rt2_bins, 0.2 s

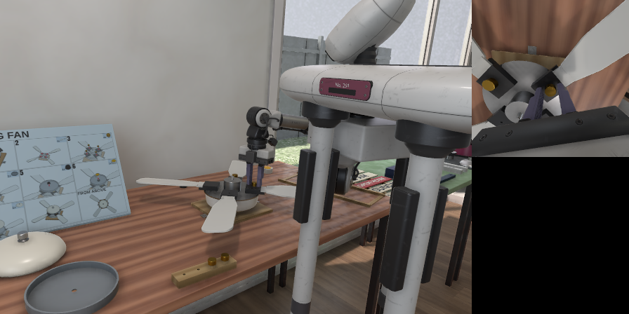R 496 115 107, -2 2 -100, -83 -56 0, 28. Base. Camera -510 637 490, 88 -39 -25, -40 -92 4

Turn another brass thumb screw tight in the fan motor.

0 128 128 128 128 127 220 190 128 128 128
